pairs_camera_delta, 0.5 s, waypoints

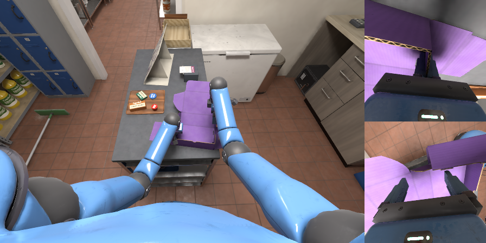R 188 -39 870, 12 56 82, -15 82 -55, 94. L -42 66 937, 2 32 95, -100 -7 5, 6. Base. Camera 837, 0 -55 -84

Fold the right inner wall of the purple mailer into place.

R: position x=+10 y=+32 z=+39 rotation rx=+0.3 ry=+0.1 rz=+0.2 | L: position x=+0 y=+2 z=+3 rotation rx=+0.1 ry=+0.5 rz=+0.7 grip=-6 | base forward=+0 left=+0 turn_left=+0.0
